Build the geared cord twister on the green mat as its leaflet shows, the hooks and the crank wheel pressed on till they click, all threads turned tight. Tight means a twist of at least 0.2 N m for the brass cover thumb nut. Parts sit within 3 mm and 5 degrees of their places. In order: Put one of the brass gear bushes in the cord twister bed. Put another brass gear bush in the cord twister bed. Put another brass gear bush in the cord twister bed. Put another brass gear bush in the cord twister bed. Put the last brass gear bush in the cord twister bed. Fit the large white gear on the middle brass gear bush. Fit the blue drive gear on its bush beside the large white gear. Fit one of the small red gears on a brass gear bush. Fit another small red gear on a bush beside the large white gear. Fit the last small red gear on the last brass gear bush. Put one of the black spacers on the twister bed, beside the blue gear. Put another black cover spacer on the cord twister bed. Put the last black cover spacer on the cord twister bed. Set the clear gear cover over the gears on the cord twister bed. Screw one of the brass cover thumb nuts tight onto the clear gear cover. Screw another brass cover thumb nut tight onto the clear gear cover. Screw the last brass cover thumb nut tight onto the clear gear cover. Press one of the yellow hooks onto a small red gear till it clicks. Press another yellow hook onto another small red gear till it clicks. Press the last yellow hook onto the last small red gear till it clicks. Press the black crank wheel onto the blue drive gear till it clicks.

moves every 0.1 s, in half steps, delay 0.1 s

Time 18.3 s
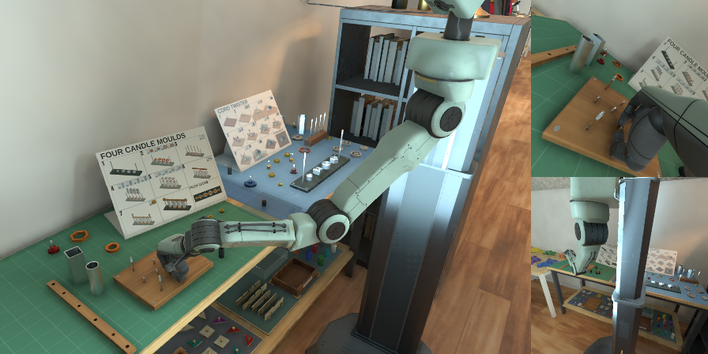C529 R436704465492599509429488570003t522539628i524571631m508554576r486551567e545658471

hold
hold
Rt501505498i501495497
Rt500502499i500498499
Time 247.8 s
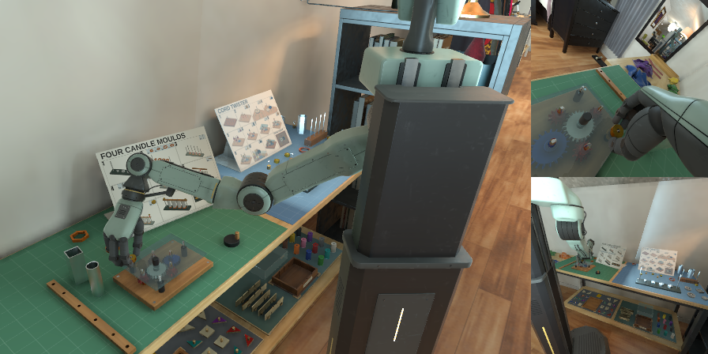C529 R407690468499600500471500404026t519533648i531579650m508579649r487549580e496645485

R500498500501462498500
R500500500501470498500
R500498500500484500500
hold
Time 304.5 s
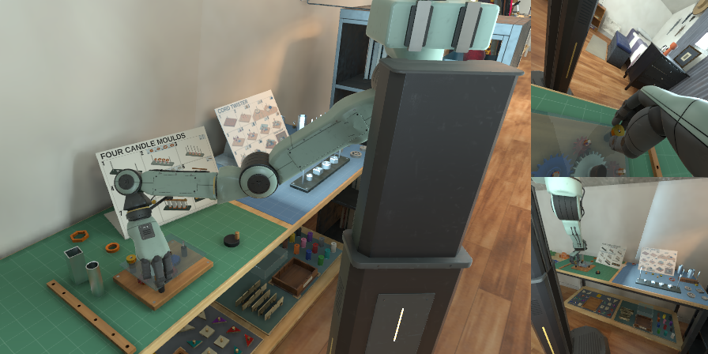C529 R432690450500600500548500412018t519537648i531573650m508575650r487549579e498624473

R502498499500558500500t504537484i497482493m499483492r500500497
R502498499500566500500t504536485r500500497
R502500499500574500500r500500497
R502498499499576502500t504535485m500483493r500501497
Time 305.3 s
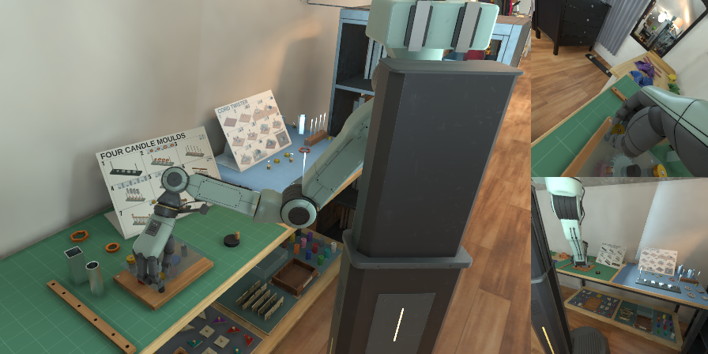C529 R432690450500600500449500414016t519539648i530574649m507575649r487550570e527649474

R501498498501570502500t503531487m500485493
R501500498502568501500t503530488i497485495r500501499
R501498498502566501500
R501498498502564501500
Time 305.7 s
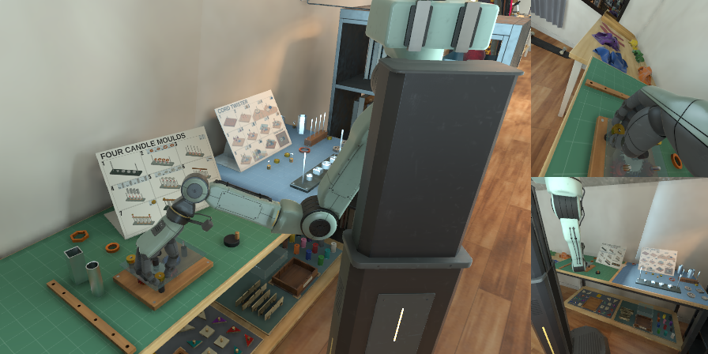C529 R432690450500600499412500453016t519539648i531573649m508575649r487551567e539655470

R501500498502564501500
R501498498502564501500t503528489m499485494
R500498500502566501500i498485495
R500500500502566499500
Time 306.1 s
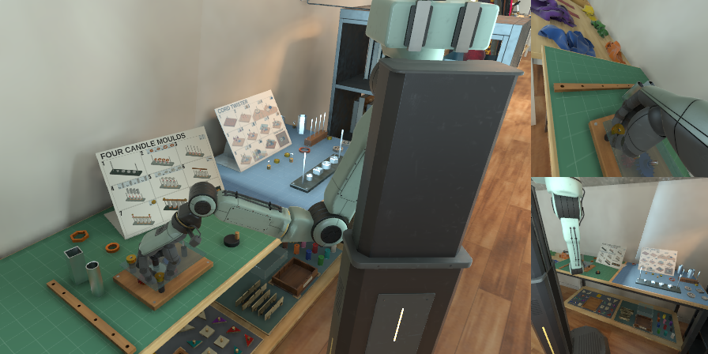C529 R432690449500600499400500502016t519539648i531574650m508575650r487551568e544657466

R500498500502566499500
R500498500502566499500t503527490i497486495m500486494
R498498499502568499500
R500498500500574500500
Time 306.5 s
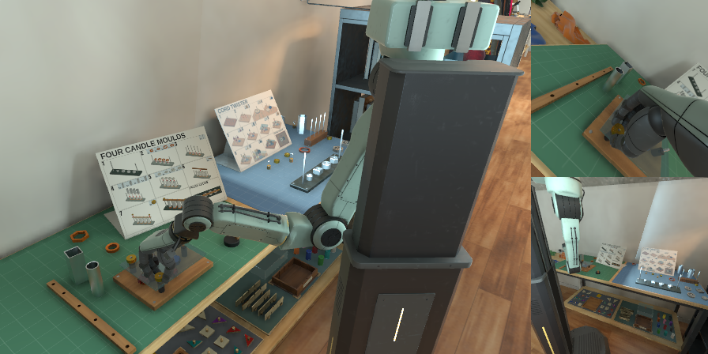C529 R432690449500600500414500551016t519539648i532574650m507575650r487551568e541655461

R500498500500576500500
R500498500501578498500
R500498500501580498500
R500498500501568498500
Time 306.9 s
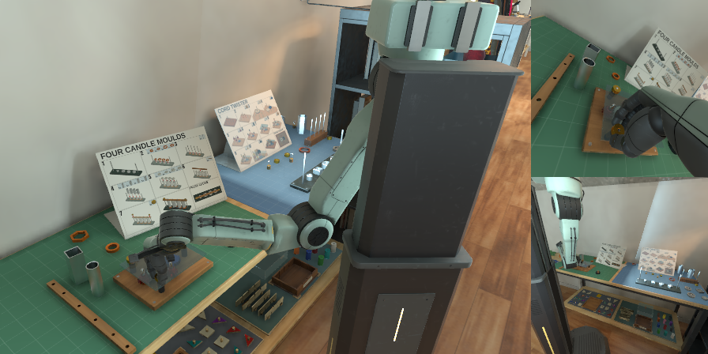C529 R432690449499600500456500590016t520539648i531574650m507575650r487551568e529648453

R502498501501534498500
hold
R502498501500500500500
hold
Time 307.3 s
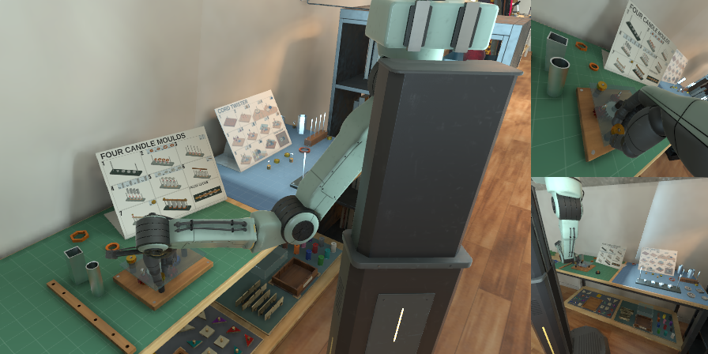C529 R432690449500600500486500599016t520539648i531574650m507575649r487551568e520642449

hold
Rt501517494i498491497m500492496
R502498501498496499500t500503499i500498499m500498499
R502498501498494499500t500499500i500501500m500501500
R502498501500488500500
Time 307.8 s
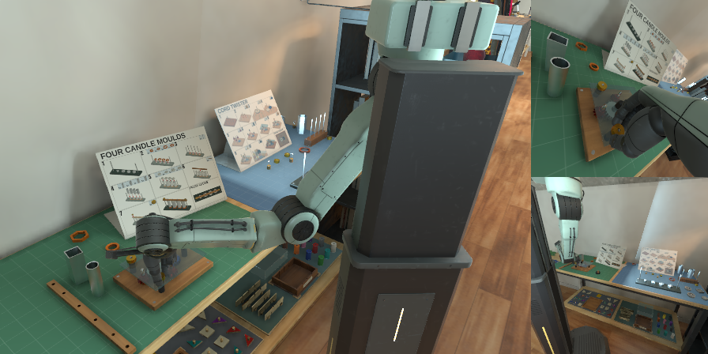C529 R432690449500600500485500599017t520538648i531574650m507575649r487551568e521642449

R502498501500460500500t499500500i500501500m500501500
R502500501500432500500t499500500m500501500
R502500501499422502500t500497500i500503500m500503500
R502500501499422502500m500504500
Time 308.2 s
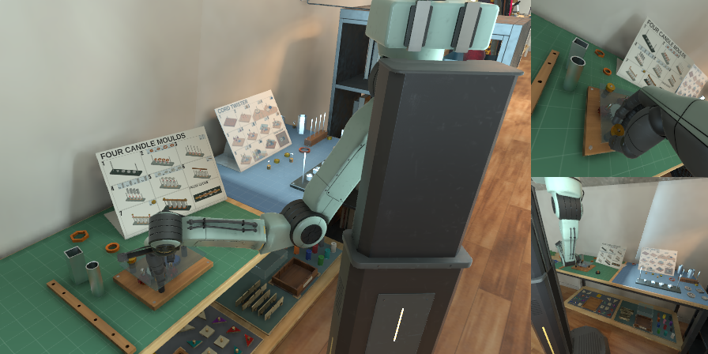C529 R432690449501600500457500590021t520536649i532577650m507577650r487551568e528648453

R502500501499424502500m500502500
R500500500499428502500t500499500r500498505
R500500500499430502500r500497508
R502500501498432499500i499500500m501499500r500497508
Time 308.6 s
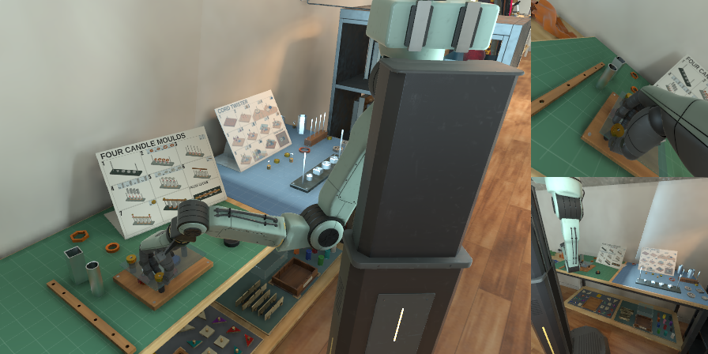C529 R432690449500600500415500552026t520534648i531579650m507580650r487551569e540655460

R501498502498434499500r500499506
R499498502498436501500r500500504
R500500500498436501500
R500502500499436502500
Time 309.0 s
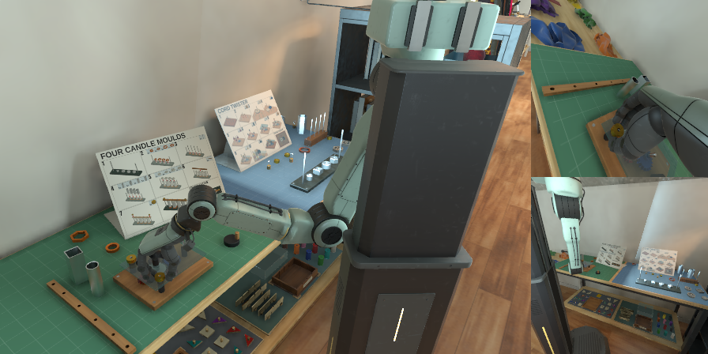C529 R432690449501600500400501503026t520533648i530579650m508579650r487548578e544657466

R499500502499436502500
R499498502498434499500
R499498502498434499500
R499500502498432499500
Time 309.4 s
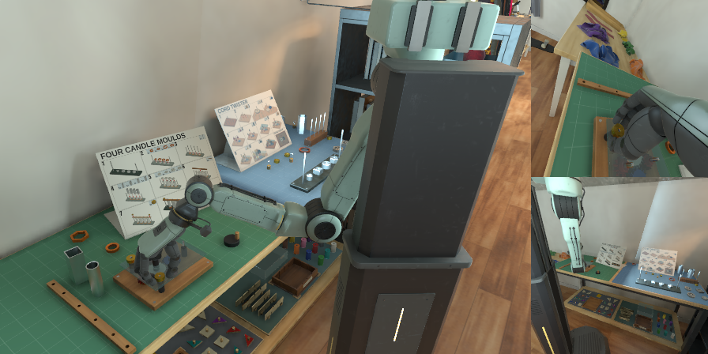C529 R432690449500600501411500455026t520533648i530579650m508579650r487548579e540655470

R499500502498430499500
R498498501499428498500
R498498501499422498500
R499498502498420499500
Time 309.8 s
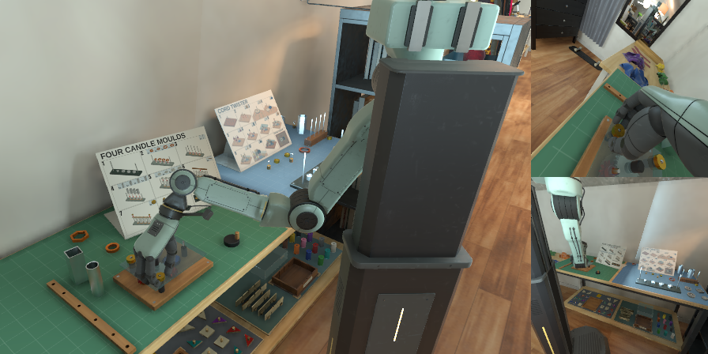C529 R432690450500600501447500415026t520533648i530579650m508579650r487548579e528650474

R500498500499422498500
R498498499501424498500
R498498499500428500500
R500498500501434498500
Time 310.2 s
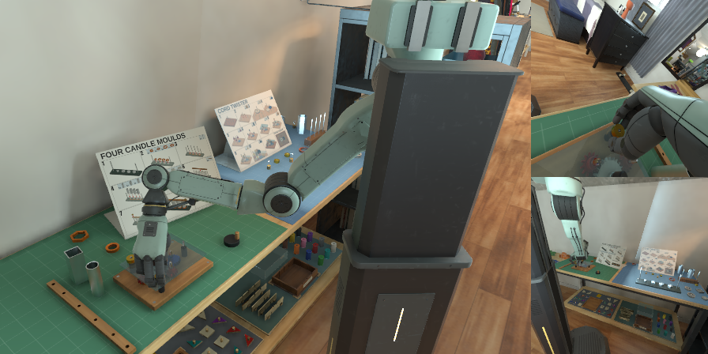C529 R432690450499600500505500400026t520533648i530579650m508579650r487548579e511638475

R500496500501440498500
R500496500501446498500
R501498498500466500500
hold
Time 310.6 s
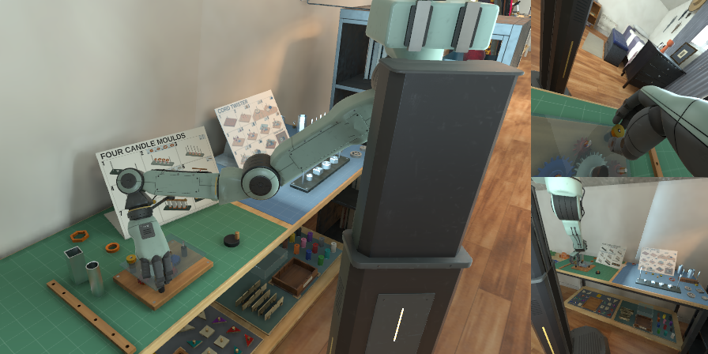C529 R432690450500600500550500413026t520533648i530579650m508579650r487548579e497623473

hold
hold
R499500502500502500500t500501500i500498500m500498500
R499500502500504500500t500504500i500495500m500495500
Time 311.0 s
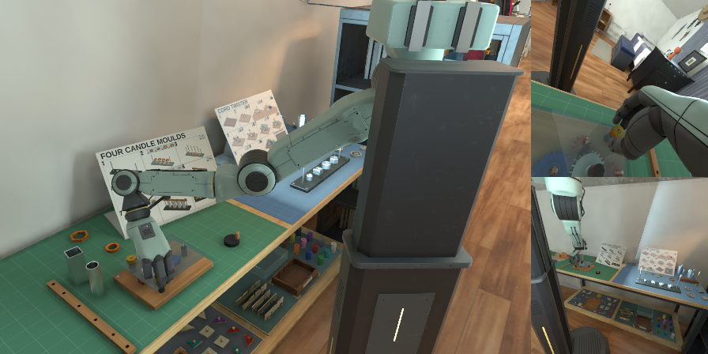C529 R432690450500600500554500416026t520533648i530579650m508579650r487548579e496622472

R500500500500506500500i500495500
R500500500500506500500t500504500i500495500m500499500
R500500500500506500500t500506498i500497499m500497498
R500500500500510500500t502521493i499491496m499490495r500501497
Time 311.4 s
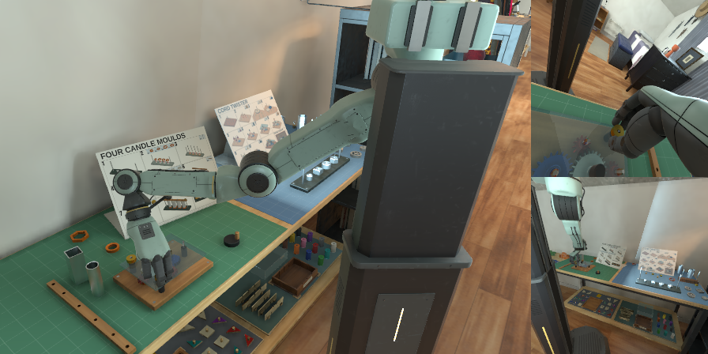C529 R432690450500600500551500414021t520535649i531574650m508576650r487548579e497623473

R500500500500530500500t503526490i498488495m499486494r500500496
R500500500500550500500t502525491m499487495
R502498499500560500500t502527490i498487495m499485494r500500497
R502498499500566500500t503530488i497485495m499483493r500500497
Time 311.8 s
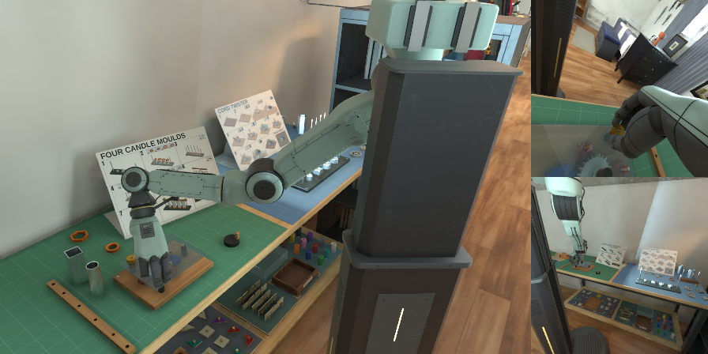C529 R432690450500600500531500405017t520538648i531573649m508576649r487548576e503630474

R500500500500572500500t504534486i497484494m499482492r500500497
R501500498500576500500t504535485m499481492r500501497
R501500498499576502500r500501497
R500500500499576502500m500482492r500501497
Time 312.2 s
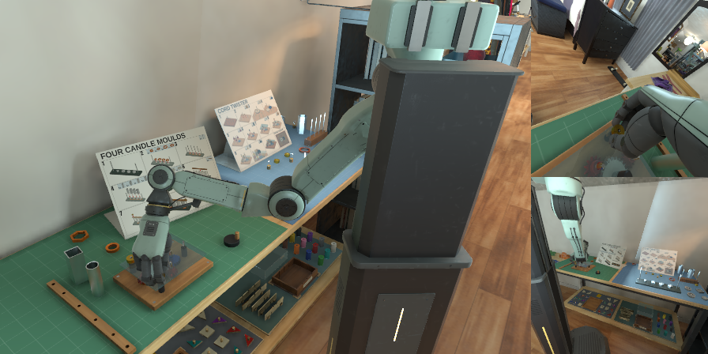C529 R432690450501600500476500403016t520539648i531572649m507575649r487549572e519644475

R500500500500576500500
R501500498500572500500t503534486i497483494r500501498
R500498500502570501500
R500498500502568501500
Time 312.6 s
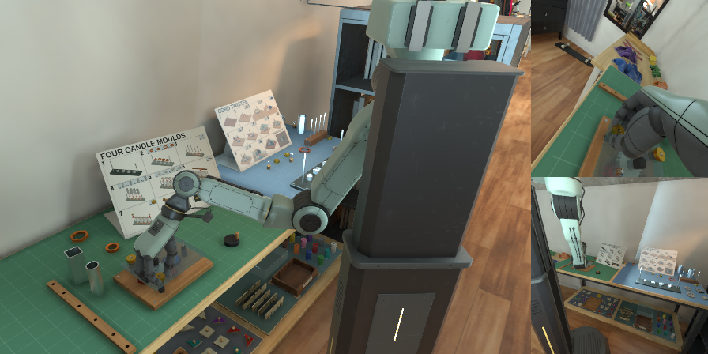C529 R432690449500600499427500432016t520539648i531572649m507575649r487550569e534653472

R500500500500566500500t502533486i497484494m500483492r500501499
R500500500500564500500t502532487i498485494
R502500501502564501500t502530488i498486495m499484493
R502498501502564501500
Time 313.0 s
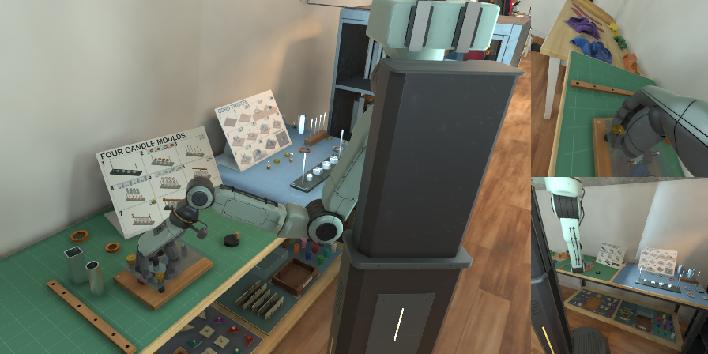C529 R432690449500600499403500477016t520539648i531572649m508575649r487551567e543656468

R500498500500564500500
R500500500500566500500t502529489m500484493
R500498500502568501500
R500498500502570499500t503528489
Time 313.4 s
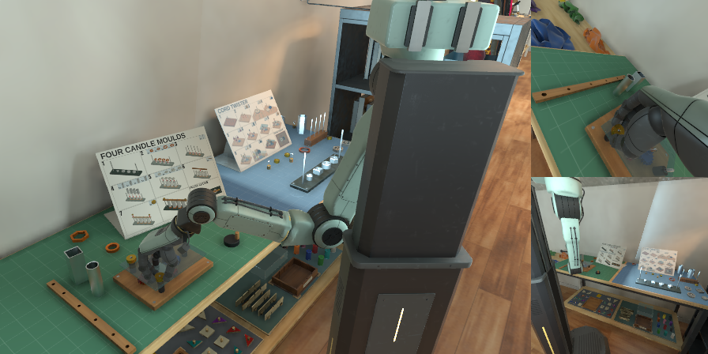C529 R432690449500600499404500527015t519539648i532572649m507575649r487551567e543656464

R499500502501572498500
R501498502500574500500
R502498501500576500500
R500498500501578498500
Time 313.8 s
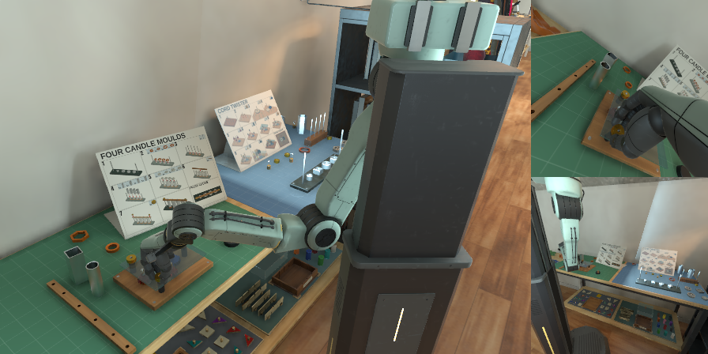C529 R432690449499600500433500574015t519539648i532572649m508575649r487551567e535652457

R500498500501580498500
R502498501501564498500
R502498501501530498500
hold
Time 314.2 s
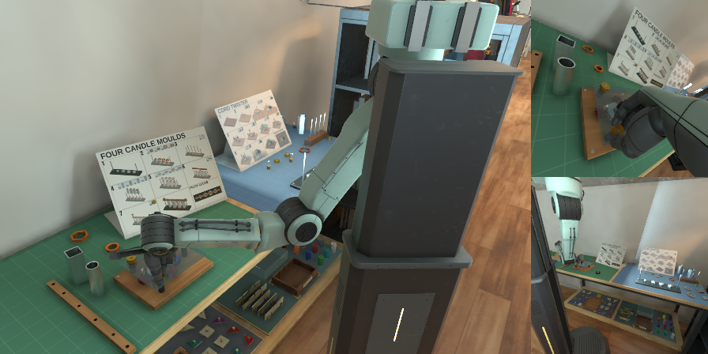C529 R431690449499600500483500599015t519539648i532572649m508575649r487551567e521643450

R504498501500500500500
hold
hold
R504498501498498499500t502516495i498492497m500491496
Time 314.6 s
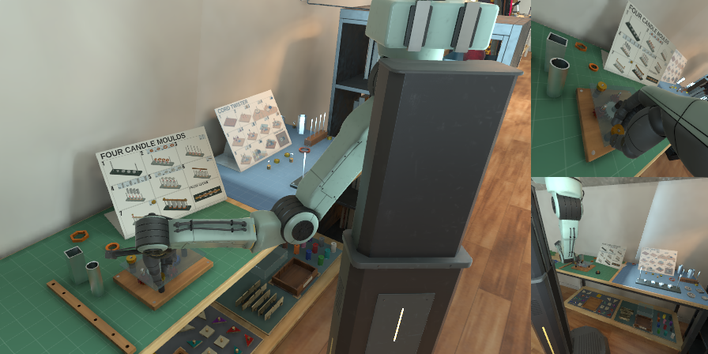C529 R431690449500600501487499599015t519539648i532572649m508575649r487551567e520642449

R504498501498496499500t500501500i500499500m500499500
R502498501498494499500t500499500i500501500m500501500
R502498501500488500500
R502500501500460500500t500500499i500501500m500501500
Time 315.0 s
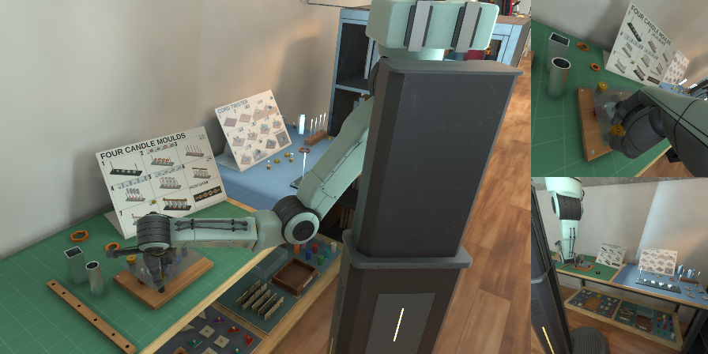C529 R432690449500600500483500599020t520536648i532574650m508576650r487551567e521642450

R502500499500432500500m500501500
R504500501499422502500t499498500i500503500m500503500
R502500501498422501500t499497500i499503499
R500500500499422502500m500501500
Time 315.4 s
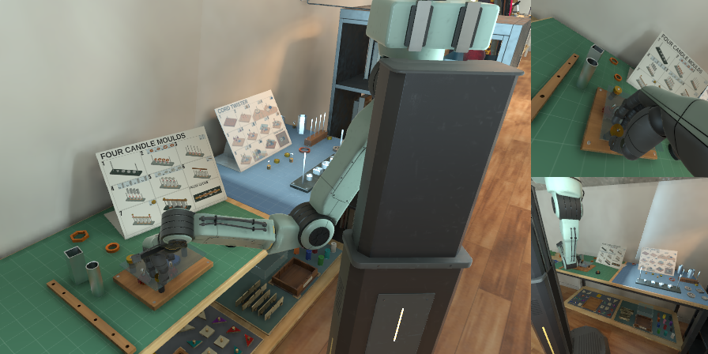C529 R432690449501600500439500579024t520535648i532577650m508579650r487551567e532650455

R500498500499426502500t500499500m500499500
R502498501499430502500r500499504
R500498500499432502500t500500501i500501501r500499506
R500500500498432501500m500501500r500499506
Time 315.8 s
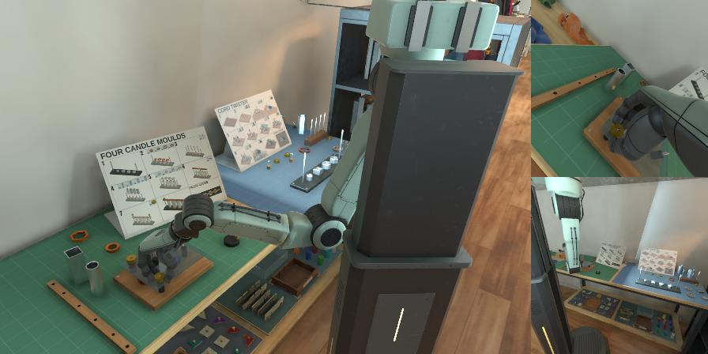C529 R432690449501600501406500535026t519533648i531578649m508578650r487551569e542655462

R500500500498434501500r500499506
R499498502498436501500r500499504
R499498502498436501500r500499504
R499498502498434501500
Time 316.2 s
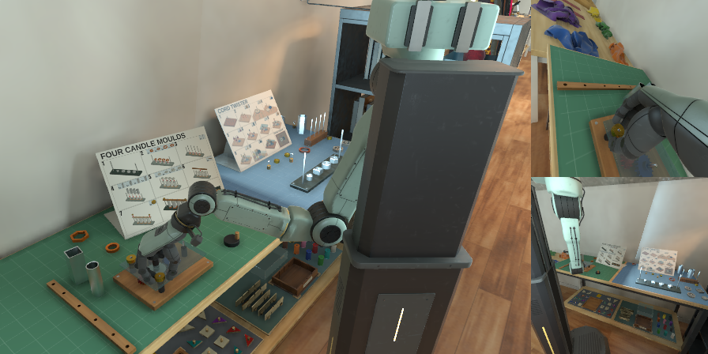C529 R432690449500600501401501485027t519533649i531579650m508579650r487549577e544657467

R499498502500434500500i499500500r500499502
R499498502500434500500
R498500499498432499500r500500501
R498498501498430499500
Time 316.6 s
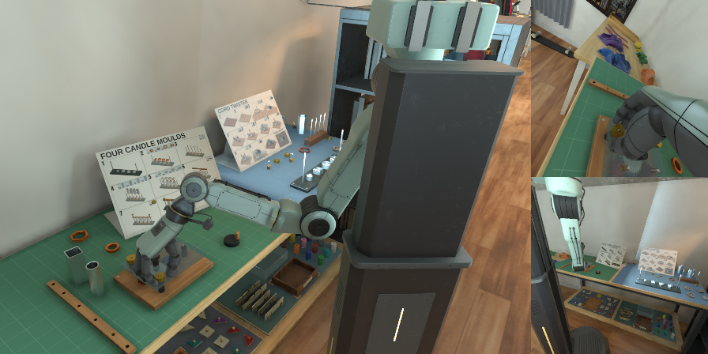C529 R432690450500600501421501438027t519533649i530579650m508580650r487548579e538654471

R499498502498428499500
R498498501498422499500
R498498501498420499500
R498498499498422499500
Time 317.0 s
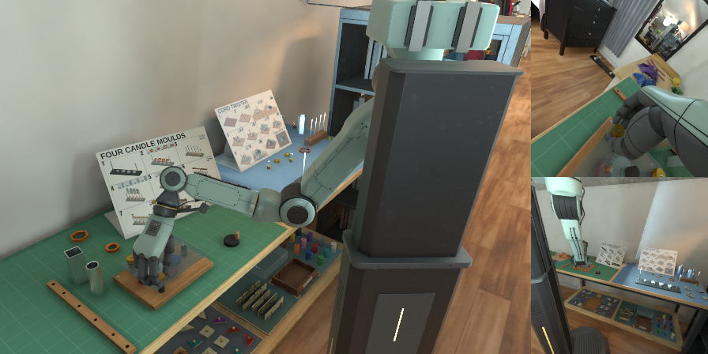C529 R432690450500600501468501405027t519533649i530579650m508580650r487548579e524647474

R498498499498424499500
R498498499500428500500
R498498499501434498500
R498498499501438498500
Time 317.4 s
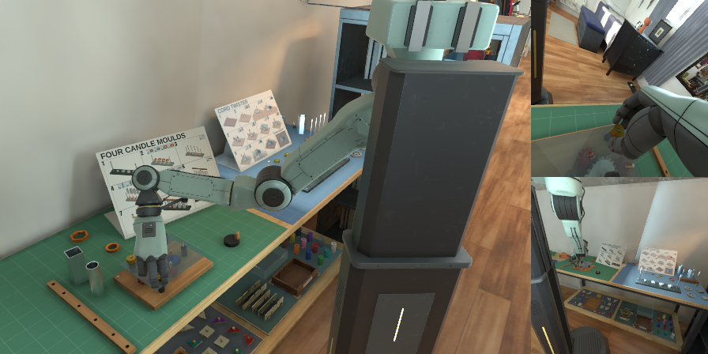C529 R432690450499600500524500403027t520533649i530579650m508580650r487548579e508634475

R500496500500444500500
R500496500500468500500
R500498500500490500500
hold
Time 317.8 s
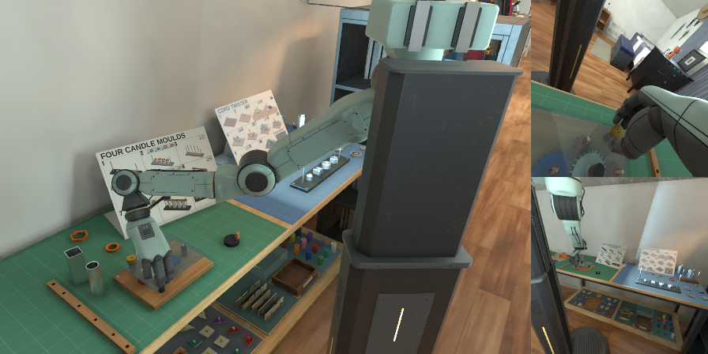C529 R432690450500600500554500416027t519533649i530579650m508580650r487548579e496622472

hold
R500500500500504500500t500502500i500498500m501498500
R500500500500506500500t500505500i500495500m501495500
R500500500500506500500i500495500m500495500
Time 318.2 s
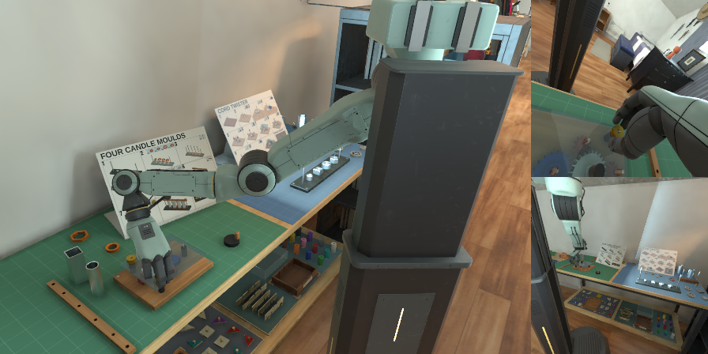C529 R432690450500600500553500415024t520534649i530578650m508578650r487548579e496622472

Rt499500500i500495500m500495500
R500500500500504500500t501513496i499494498m499494497r500500499
R500500500500510500500t503528490i498489495m499488494r500500496
R500500500500530500500t504538484i498484493m499484491
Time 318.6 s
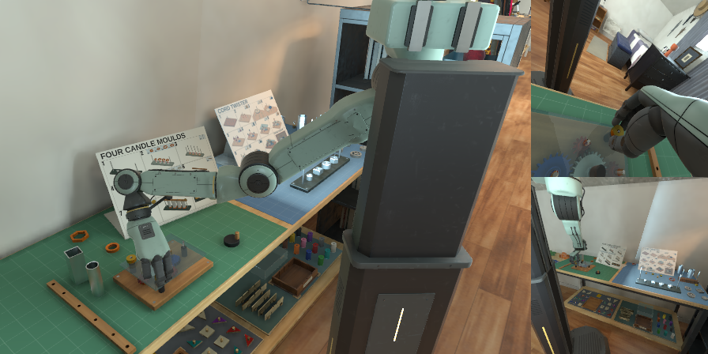C529 R432690450500600500550500413018t520537649i530574650m508575650r487548579e497623473

R500498500500550500500t503530488i498487495m499487494r500500496
R502498499500560500500t503526490i498488496m500489495r500500497
R502498499500566500500t503529489i497487495m500486494r500500497
R502498499500572500500t504533486i498485494m500485493r500501497
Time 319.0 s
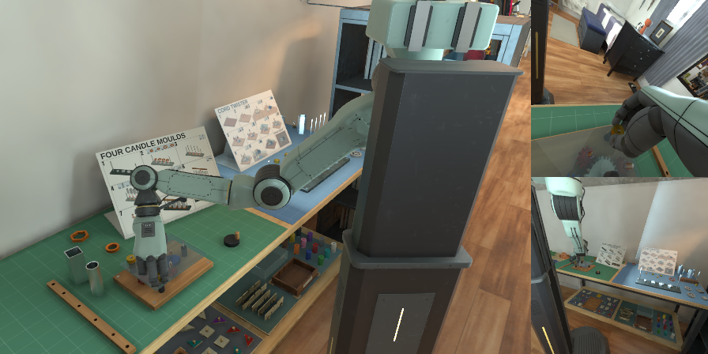C529 R432690450500600500513500401016t520539648i531574649m508575649r487549574e507633475

R502498499499576502500t504535485i497483494m499483492r500501497
R502498499499578502500r500501497
R502498499500578500500i497484494r500501497
R501498498500574500500
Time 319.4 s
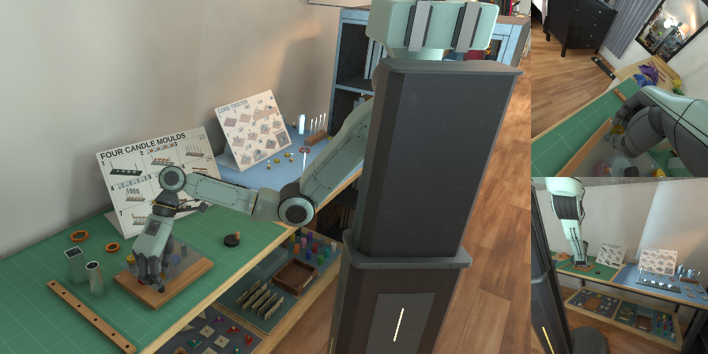C529 R432690450501600500455500411016t519539648i530574649m508575649r487550570e523647475

R501498498501572502500
R501498498501570502500r500502499
R501498498502568501500
R500498500502566501500
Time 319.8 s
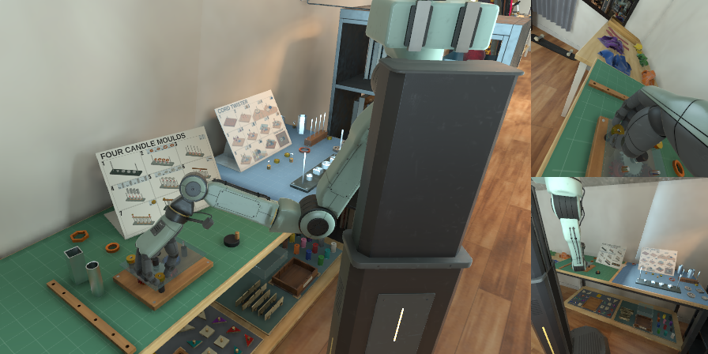C529 R432690449500600499415500448016t519539648i531574649m508575649r487552568e537654471

R500498500502564501500
R500498500502564501500
R500498500502564501500
R500498500502566501500
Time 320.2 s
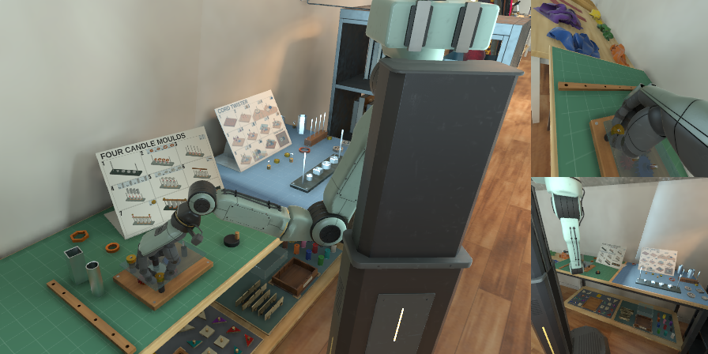C529 R432690449500600500400500496016t519539648i531574649m508575649r487552567e544657467

R500498500500566500500
R500498500500568500500
R500498500500568500500
R500498500502570499500
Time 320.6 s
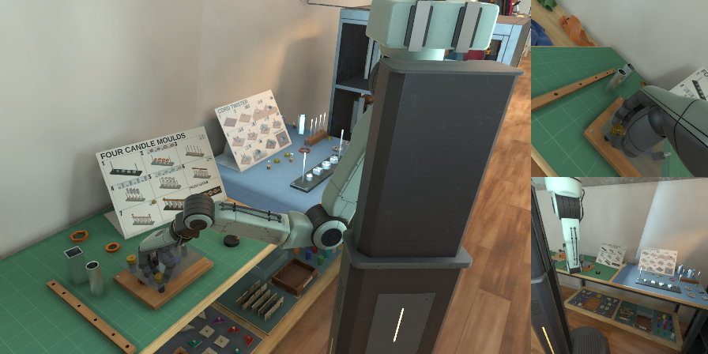C529 R432690449500600499411500546016t519539648i531574649m508575649r487552567e542656462

R500498500501574498500
R500498500501578498500
R500498500501578498500
R502498501500578500500
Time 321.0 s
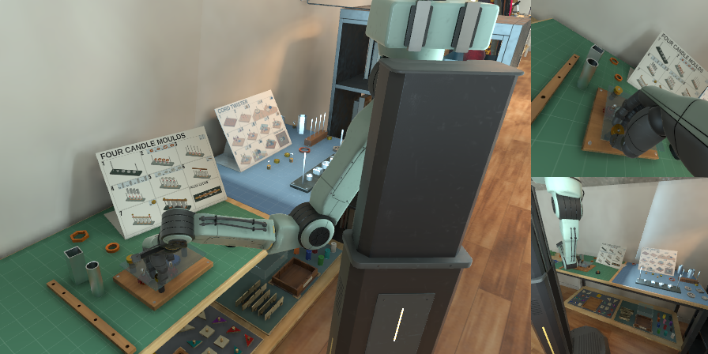C529 R432690449500600500451500587016t519539648i531574649m508575649r487552567e532650455

R501496502500564500500
R502496501501532498500
R502496501501508498500
hold
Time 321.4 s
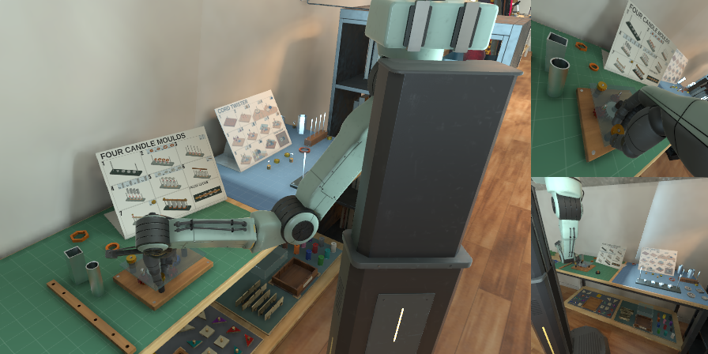C529 R431690449500600500487500599016t519539648i531574649m508575649r487552567e521642449

hold
R502498501500496500500t502519493i498491497m500491496
R502498501500494500500t500502500i500499500m500499500
R504498501500494500500t500499500i500501500m500501500
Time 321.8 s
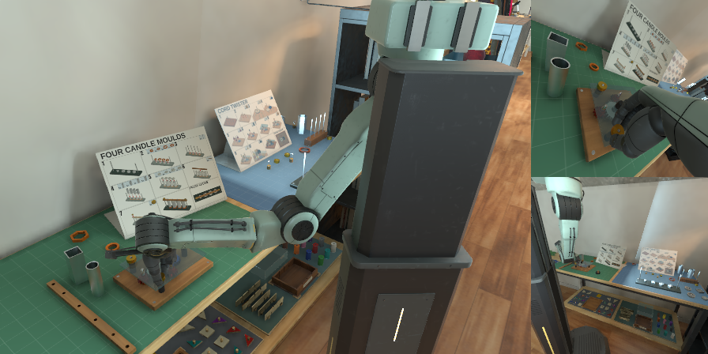C529 R431690449500600501485500599017t520538648i531574649m508575649r487552567e520642449

R502498501498490499500
R502500501498462499500t499500499i500500499m500501499
R502500501500432500500i500500499m500501500
R504498501499422502500t499498500i500502500m500503500
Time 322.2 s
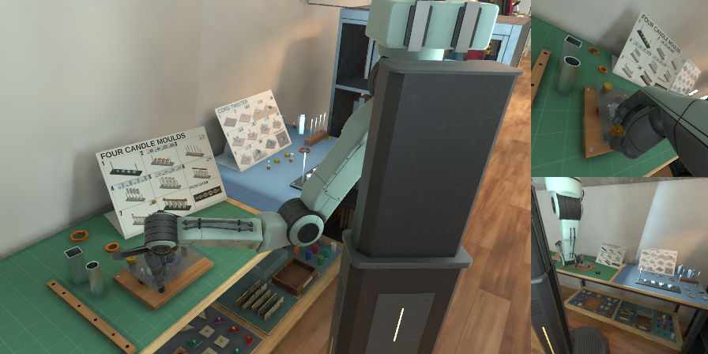C529 R432690449501600500465500594021t520536648i531576649m508577649r487552567e524645451

R502498501499422502500i500503500
R501500498499424502500t500499500m500501500
R500502500499426502500i500501500m500499500r500500501
R502500501499430502500t500499500i500500501r500498505
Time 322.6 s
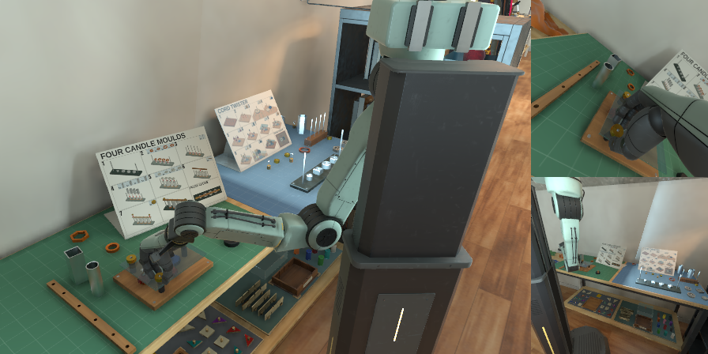C529 R432690449501600500419500558025t519535648i531579649m508579649r487552567e537653458

R502498501498432501500r500499506
R500498500498432501500m500501500r500499506
R499500502499434502500r500499506
R499500502499436502500m500500501r500498504
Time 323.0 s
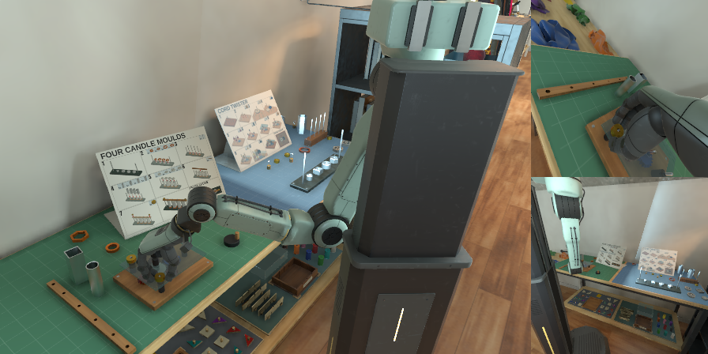C529 R432690449500600501400500509026t519534648i531579650m508579649r487551575e544656465

R500500500498438499500r500498503
R500500500498436499500r500499502
R499500502498434499500
R499498502498434499500
